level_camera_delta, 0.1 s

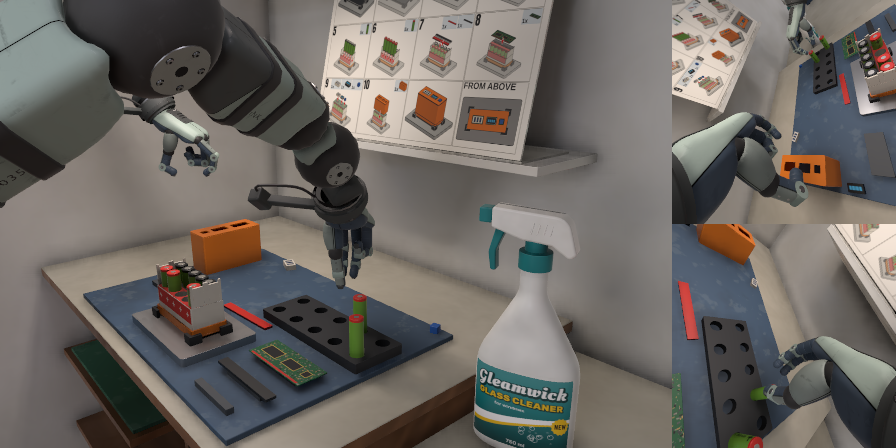R 5 276 707, 0 100 1, 30 -1 95, 24, tips 12 21 104, 20 58 106, 5 57 105, -8 34 55. L -255 192 965, 0 100 0, -98 0 17, 31, tips 12 -9 91, 13 -70 92, 5 -37 62, -8 -34 55. Base. Camera 378, -1 28 96, 100 2 0

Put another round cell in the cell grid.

R520502496t500500500i500500500m500500500r500500500 L500500500500500500501t500500500i500500500m500500500r500500500 B500500500
